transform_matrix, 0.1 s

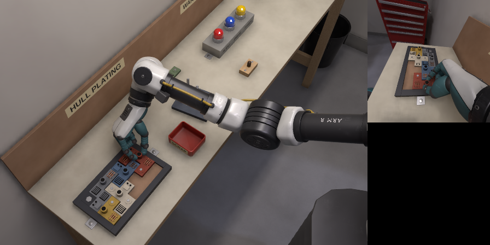R 589 -223 35, -30 32 -90, 72 69 0, 4, tips 15 32 124, 16 59 125, 7 45 63, -10 43 56, -22 42 51. Base. Camera 368 270 945, 11 -56 -82, -98 -18 0
matrix: -0.619 0.724 -0.304 0.589 0.647 0.690 0.324 -0.223 0.444 0.004 -0.896 0.035; gripper: 0.004; thumb: 0.015 0.032 0.124; index: 0.016 0.059 0.125; middle: 0.007 0.045 0.063; ring: -0.010 0.043 0.056; little: -0.022 0.042 0.051
base: 0.000 0.000 0.000

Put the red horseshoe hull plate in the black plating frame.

matrix: -0.619 0.724 -0.304 0.589 0.648 0.690 0.324 -0.223 0.444 0.004 -0.896 0.037; gripper: 0.007; thumb: 0.015 0.029 0.124; index: 0.016 0.062 0.125; little: -0.021 0.042 0.051
